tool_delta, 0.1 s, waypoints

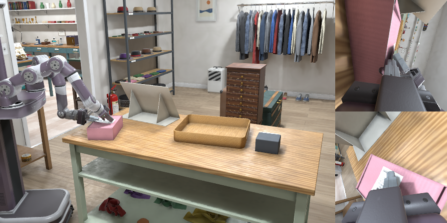R -376 635 1915, 41 70 58, 49 37 -79, 0. L -472 642 1937, 97 20 -11, 19 -98 -2, 0. Base. Camera 1514, -1 30 96, 100 2 0

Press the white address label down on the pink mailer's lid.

R498501503501499500501 L500500500500500500499 B500500501
